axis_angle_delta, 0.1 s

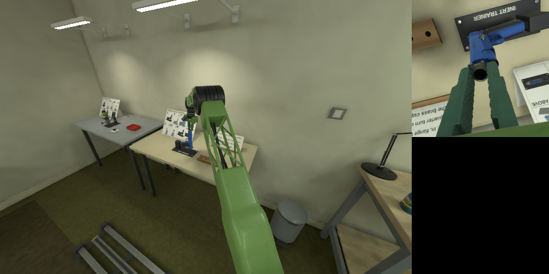R 1074 49 238, 6 8 -100, 65 75 10, 17. Base. Head -14 29. Camera 28 173 761, 85 -21 -49, -24 -97 0

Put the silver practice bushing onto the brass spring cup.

position: -0.1 -0.1 -0.1; gripper: 0.0
base: 0.0 0.0 0.0
head: 0.1 0.0
